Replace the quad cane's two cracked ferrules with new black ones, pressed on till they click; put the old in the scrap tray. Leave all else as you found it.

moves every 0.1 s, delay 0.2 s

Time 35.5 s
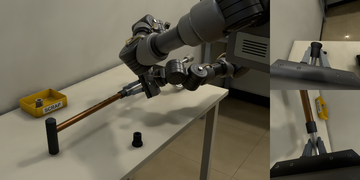C525 R488637541414547521460414530018e602614564 L524622618508568573569550447026e500588507

hold
R505500517 L491504488
R502500514 L494505491
R500500510 L497504495
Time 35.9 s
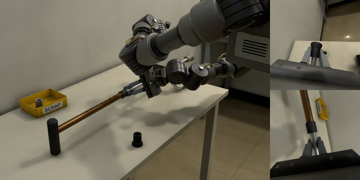C525 R488637541414547520460414530018e603615564 L524622618507567574569550448026e500588507

R497499506 L500503497
R496499502 L502503500
R497499500 L502502500
R498498498 L502501501
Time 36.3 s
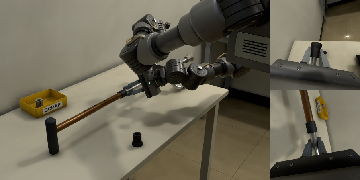C525 R487637542415548521460414531018e602614564 L524622618507568573569549447026e500588508

hold
hold
R500498499 L502500499500500501530
R500498500 L501500498
hold
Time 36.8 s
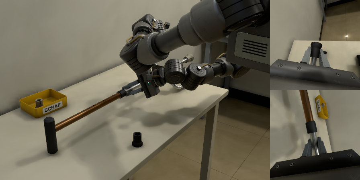C525 R487637542415548522459414531018e601614563 L524623618508568572569549446026e500588508

L501497499
R501498500 L506488497e496495501
L512477493500501499500e495492502
L525465489500502492500e496490505
